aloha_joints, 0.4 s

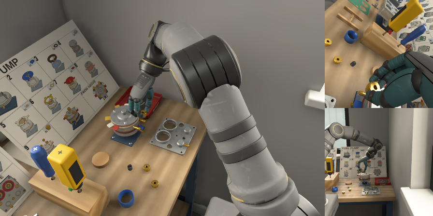R joints 25 39 -28 79 47 90 -131, 424 -228 136, -1 0 -100, 33 94 -1, 11, tips 13 28 104, 20 52 105, 5 52 105. Torso joints 573. Base. Camera 143 204 638, 33 -64 -69, -90 -43 -3
[0.439, 0.683, -0.483, 1.374, 0.825, 1.577, -2.291, 0.14, 0.013, 0.028, 0.104, 0.020, 0.052, 0.105, 0.005, 0.052, 0.105, 0.573, 0.000, 0.000, 0.000]

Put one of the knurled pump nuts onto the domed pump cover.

[0.608, 1.175, -0.376, 0.523, 0.829, 1.915, -2.263, 0.00, 0.014, 0.043, 0.099, 0.019, 0.044, 0.103, 0.005, 0.045, 0.102, 0.573, 0.000, 0.000, 0.000]
